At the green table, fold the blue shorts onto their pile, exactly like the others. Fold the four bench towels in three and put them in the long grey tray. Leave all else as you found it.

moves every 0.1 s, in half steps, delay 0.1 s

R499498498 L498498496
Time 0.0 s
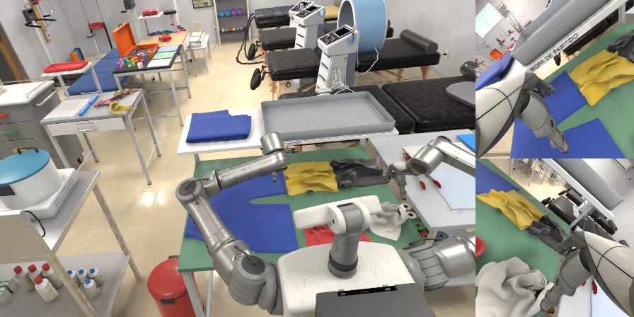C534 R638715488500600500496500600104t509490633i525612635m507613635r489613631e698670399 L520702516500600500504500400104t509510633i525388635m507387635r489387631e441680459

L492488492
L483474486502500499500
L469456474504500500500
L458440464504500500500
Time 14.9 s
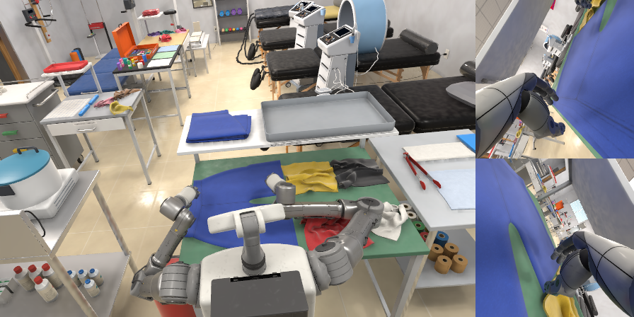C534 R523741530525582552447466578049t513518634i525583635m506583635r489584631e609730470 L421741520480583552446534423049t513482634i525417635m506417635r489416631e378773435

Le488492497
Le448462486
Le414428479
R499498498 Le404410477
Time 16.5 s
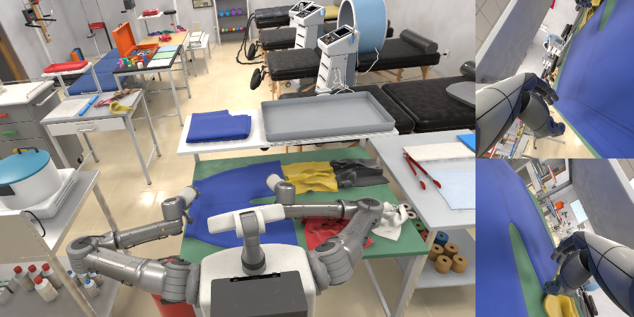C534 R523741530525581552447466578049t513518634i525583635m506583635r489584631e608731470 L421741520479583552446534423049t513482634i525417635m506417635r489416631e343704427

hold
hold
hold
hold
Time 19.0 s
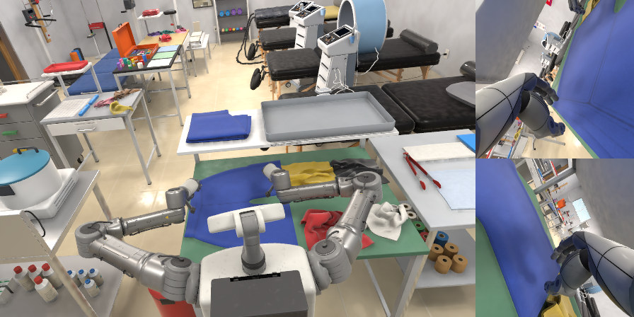C534 R521743556526582550446469578049t513518634i525583635m506583635r489584631e604703478 L421743539478584549445531422049t513482634i525417635m506417635r489416631e349702440

R498498545 L502498530501500502500
R499498522 L501498513
L502498504
hold
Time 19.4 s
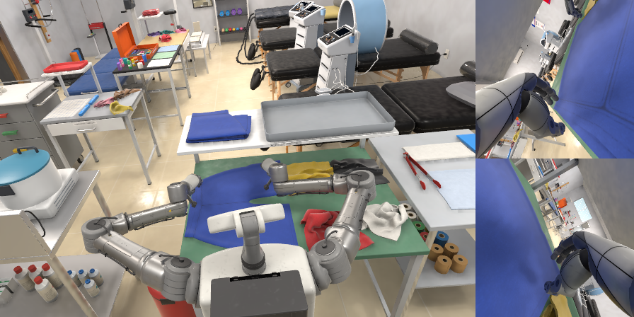C534 R520744564526582550446470578049t513518634i525583635m506583635r489584631e601704480 L422744545477584549445530422049t513482634i525417635m506417635r489416631e351703443

hold
R499498513500500500500 L501498506
R499498531499500498500 L501498517498500501500
R500500550497500497500 L500500530496500502500
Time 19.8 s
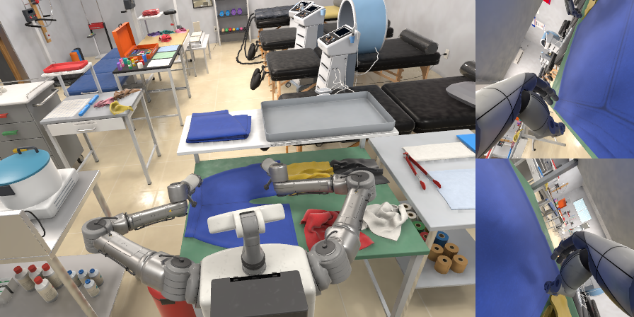C534 R520743566526582550445469578049t513518634i525583635m506583635r489584631e600704481 L422744546477584549445531422049t513482634i525417635m506417635r489416631e352703444

R501502561497500497500 L502500539495500504500
R503502566497500497500e463494521 L502502543495500504500
R503502566497500497500 L502502543495500504500
R505502566497500499500 L500504544495500504500e524494535
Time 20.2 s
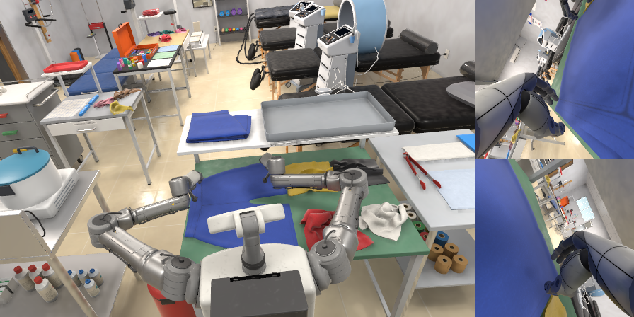C534 R521745580528583547445474579049t513518634i525583635m506583635r489584631e592702485 L422745554475585546444526421049t513482634i525417635m506417635r489416631e356703451

R509506564497500497500 L501504546495500504500
R512508562492500492500 L501508548492500506500
R516512561487500490500 L503512547489500509500
R518506549488500492500 L503508540489500509500
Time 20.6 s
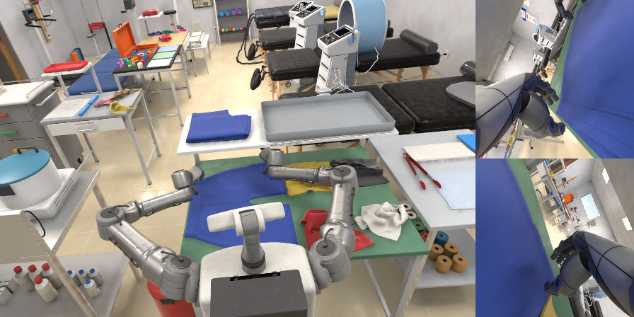C534 R522747593532585542444481581049t513518634i525583635m506583635r489584631e582701489 L421747565472587541443519420049t513482634i525417635m506417635r489416631e363700459

R516504532492500492500 L503506527492500506500
R511500515496500495500 L501500513495500504500
R503498503
hold
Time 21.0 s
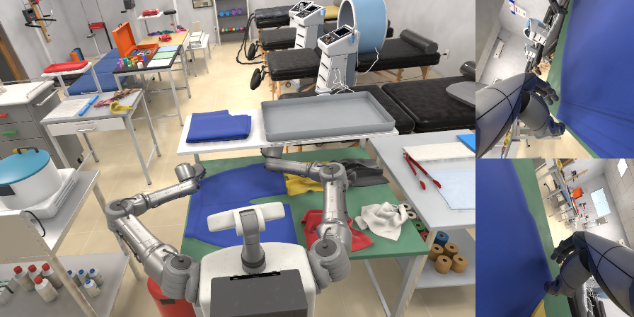C534 R525748600535586537443488582049t513518634i525583635m506583635r489584631e577700491 L421748570468588536442512419049t513482634i525417635m506417635r489416631e367699463

hold
hold
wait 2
R503500497 L504496498
hold
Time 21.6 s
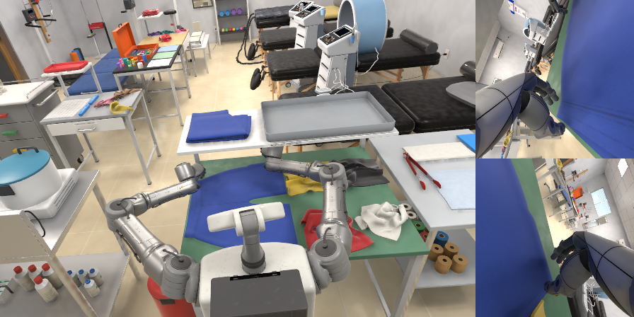C534 R525748599535586537443488582049t513518634i525583635m506583635r489584631e577700491 L421748570468588536442512419049t513482634i525417635m506417635r489416631e367699463

hold
hold
R504502498 L505502498
R505506496 L510506498
R505508496 L513510499
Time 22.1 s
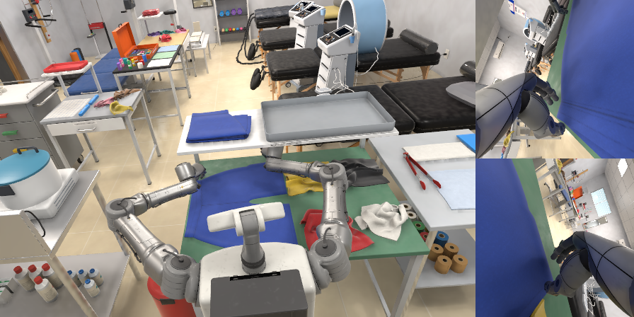C534 R526749599535586537443488582049t513518634i525583635m506583635r489584631e577700490 L422749570468588536442512419049t513482634i525417635m506417635r489416631e367700463

R505508496 L511508500
L506504499
hold
R501498497 L501498497
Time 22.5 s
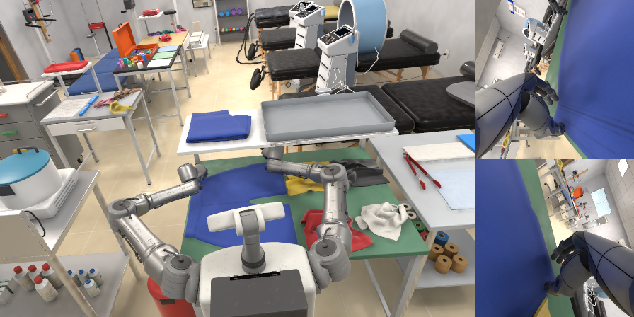C534 R526750599535586537443488581049t513518634i525583635m506583635r489584631e578701490 L424750570468588536442512419049t513482634i525417635m506417635r489416631e368701464

hold
R501500497
R501502497 L501502497
R501504497 L501504497
hold
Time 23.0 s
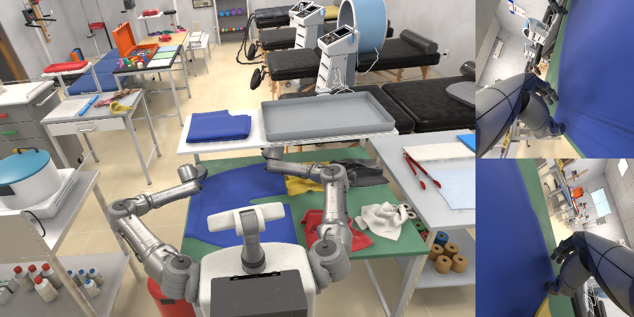C534 R526751599535586537443488581049t513519634i525583635m506583635r489584631e578701490 L424751570468587536442512419049t513482634i525417635m506417635r489416631e368701464

hold
R502504499t500499500 L502504499t500501500
R502506499 L502506499
Rt500498501
L499506498
hold
R502508499 Lt500501501
R501508497500500500500
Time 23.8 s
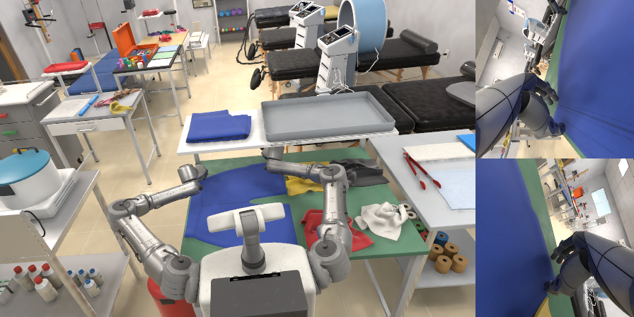C534 R526751599536586537443488582049t513519634i525583635m506583635r489584631e577701490 L424751570467587536442512419049t513481634i525417635m506417635r489416631e368701464

R503508497497500497500 L502506499498500501500
R502510495491500495500t500497500 L501508497496500502500
hold
Rt499495500
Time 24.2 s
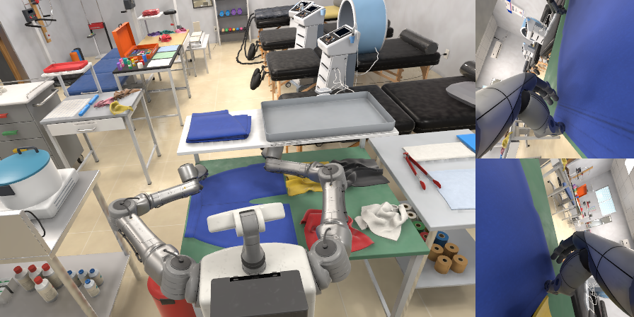C534 R526751598538586534443493582049t513519634i524584635m506583635r489584631e576700491 L424751570466588535442510419048t513481634i525417635m506417635r489416631e369700465

Lt500503500
Ri502499500
Rt500501500m500498500r500498500 Lt500499500i500501500m500502500r500502500
Rt501505500i501496500m500495500r500495500 Lt501496500i500505500m500505500r500505500
Rm500495500r500495500 Lm500505500r500505500
Rt501505500m500495500r500495500 Lt501495500i500505500m500505500r500505500
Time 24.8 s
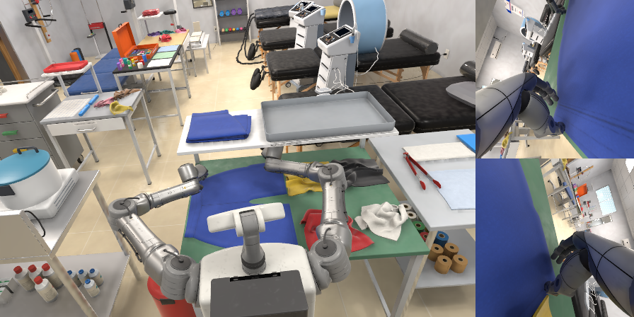C534 R526751598538586534443492582046t513519634i524584635m506580635r489581631e576700491 L424751569466588535442509419044t514480634i525419635m506420635r489419631e369700465

Rt501505500i501495500m500495500r500495500 Li500505500m500505500r500505500
Rm500495500r500495500 Lt501495500i500505500m500505500r500505500
Rt501505500m500495500r500495500 Lt501494500i500505500m500505500r500505500
Rt501505500i501495500m500495500r500495500 Li500505500m500505500r500505500
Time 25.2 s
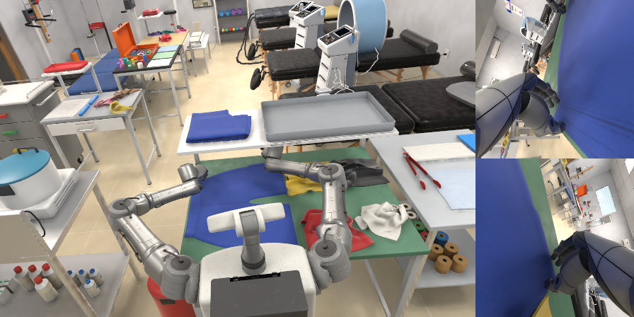C534 R526751598538586534443492582038t514524634i524582635m506574635r489575631e576700491 L424751569466588534442509419037t514479635i525424636m506426635r489425631e369700465

Rt501505500m500495500r500495500 Lt501493500i500506500m500505500r500505500
Rt501505500i500495500m500495500r500495500 Lt501493500i500506500m500505500r500505500
Rt501505500i500494500m500495500r500495500 Lt501492500i500507500m500505500r500505500
Rt501505500m500495500r500495500 Lt501492499i500507499m500505500r500505500
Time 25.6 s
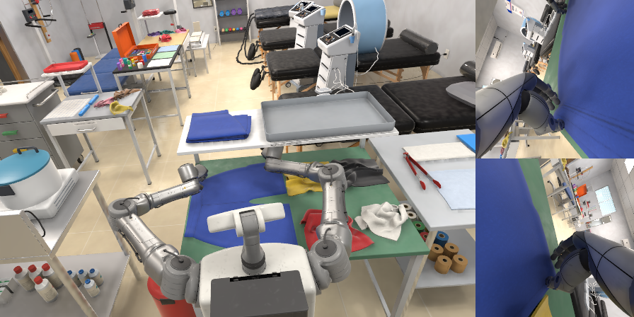C534 R526751598537586534443492582030t515529635i524582636m506567635r489568631e576700491 L424751569467588535442510419027t514474635i525428636m506433635r489432631e369701465

R504508498t501505500i501493500m500495500r500495500 Lt501492499i500508499m500505500r500505500
Rt501505500i501493500m500495500r500495500 Lt501493499i500508499m500505500r500505500
Rt501505500i501492499m500495500r500495500 Lm500505500r500505500
Rt501506500i500491499m500495500r500495500 Lt501495500i500508499m500505500r500505500
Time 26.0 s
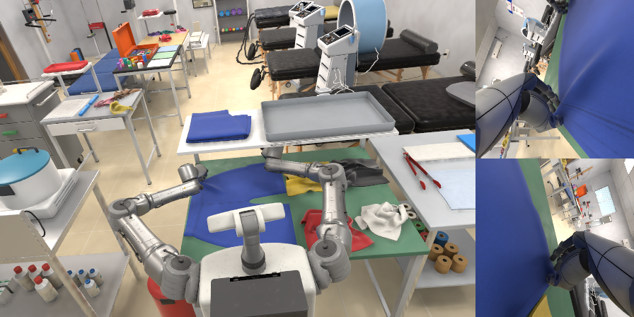C534 R526751599537586535443492582020t516534635i525580637m506561636r489562631e576700491 L424751570467588535442511419014t516466634i524433636m506439636r489438631e369701465

Rt501506500i500491499m500495500r500495500 Lt501495500i500508499m500506500r500505500
Rt501506500m500495500r500495500 Lt501495500i500508499m500506500r500505500
Rt501506500i500492500m500494500r500494500 Lt501494500i500502499m500506499r500506500
Rt501506499 Lt501494500
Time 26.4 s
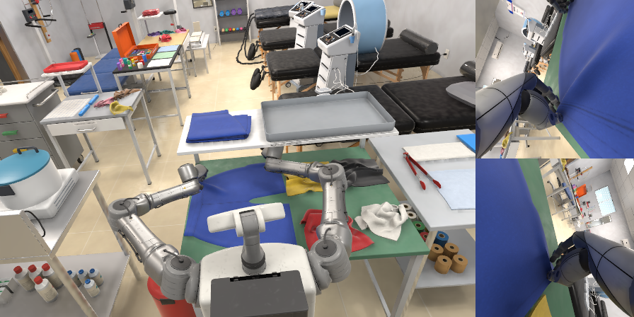C534 R526751599537586535443492582009t517540635i524575636m506554636r489555632e576700491 L424751570467588535442511419005t516463635i525438636m506446636r489445632e369701465

Rt501507499i501491499 Lt501493499m500503499
Ri501489498 Lt501495499m500502499
Rt501505500i501489499 Lt502483494i499510497m499506497
Rt501505500 Lt504470488i498517494m499510495
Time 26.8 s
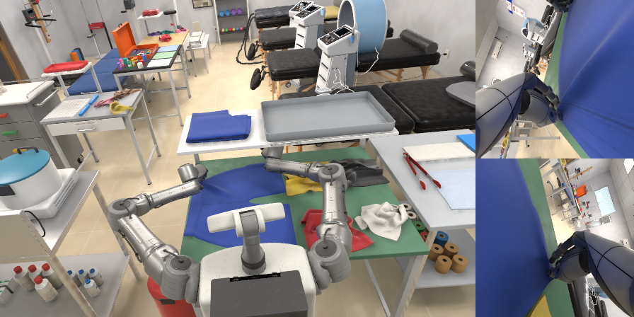C534 R526750599537586535443491582000t518545635i525570636m506552636r489552632e576700491 L424751569467588535442511419003t517461635i524436636m507446636r489448632e369701465

R503512497i500491499 Lt505462481i497521491m499513493
Ri500489498 Lt505464482
Ri500489498 Lt505464482
Ri500490499 Lt504465482
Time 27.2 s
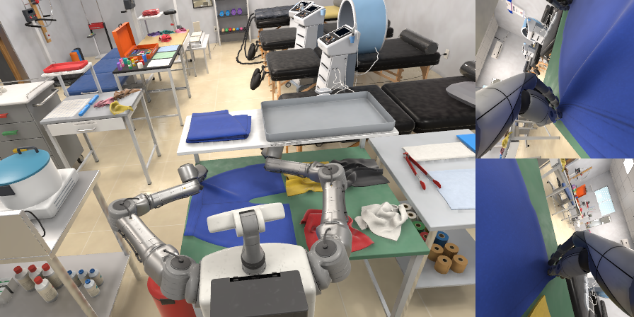C534 R526750599537586535443491582000t518546636i525563637m506553637r489552632e576700491 L424751569467588535442510419000t517457634i523441635m506446637r489448632e369701465

Ri500492499 Lt504465481m500514492
Ri499491498 Lt504465481
Rt502516494i498489495m500494496 Lt504465482i498518492
Rt504530487i496482492m499490494 Lt504465482
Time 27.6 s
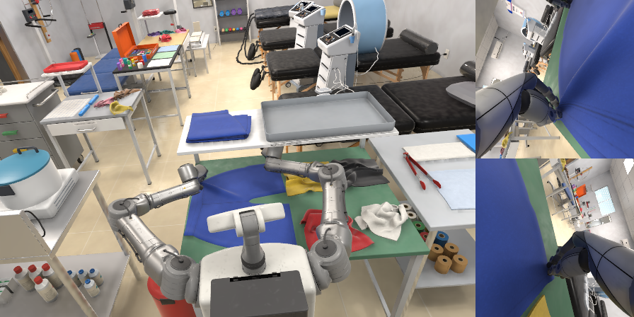C534 R526750599537586535443492582000t518546636i525558637m506553637r489552632e576700491 L424751569467588535442510419000t517456634i524441635m504446636r489448632e369701465

Rt505539479i495477488m499487492 Lt504465482
Rt505537480i494478489 L500508500t504465482
Rt504535481m500493496 Lt504465482
Rt504533482 L500508500498500501500t504465482
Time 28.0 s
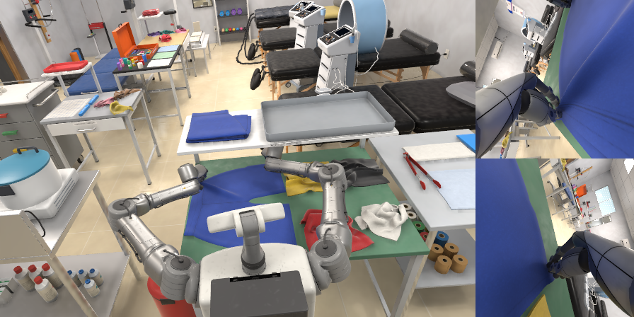C534 R526750598537586534443492582000t519553633i526559637m505542630r489551631e576700491 L424751569467588535442511419000t517456634i525441635m504446636r489448632e369701465

Rt504532482 Lt504465482
Rt504532482m500499500 Lt504465482
Rt504532482 Lt504465482
Rt504532482 Lt504465482
Rt504532482 Lt504465482
Rt504532482 Lt504465482
Rt504532482 Lt504465482
Rt504532482 Lt504465482
Rt504532482 Lt504465482
Rt504532482 Lt504465482
Rt504532482 Lt504465482
Rt504532482 Lt504465482
Rt504532482 Lt504465482
Rt504532482 Lt504465482
Rt504532482 Lt504465482
Rt504532482 Lt504465482
Rt504532482 Lt504465482
Rt504532482 Lt504465482
Rt504532482 Lt504465482
Rt504532482 Lt504465482
Rt504532482 Lt504465482
Rt504532482 Lt504465482
Rt504532482 Lt504465482
Rt504532482 Lt504465482
Rt504532482 Lt504465482
Rt504532482 Lt504465482
Rt504532482 Lt504465482
Rt504532482 Lt504465482
Rt504532482 Lt504465482
Rt504532482 Lt504465482
Rt504532482 Lt504465482
Rt504532482 Lt504465482
Rt504532482 Lt504465482
Rt504532482 Lt504465482
Rt504532482 Lt504465482
Rt504532482 Lt504465482
Rt504532482 Lt504465482
Rt504532482 Lt504465482
Rt504532482 Lt504465482
R501512497t504532482 Lt504465482
R501502497501500502500t504532482 Lt504465482
